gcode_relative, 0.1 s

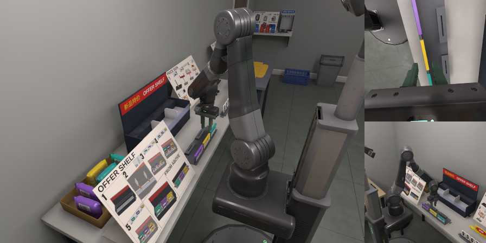R 322 -240 124, 0 0 -100, 99 -11 0, 30. Base. Camera 4 684 784, 37 -75 -54, -91 -42 -4

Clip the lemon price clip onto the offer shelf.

G91 G1 X-0.4 Y-0.1 Z-5.4 A0.0 B0.0 C1.6 S30.2
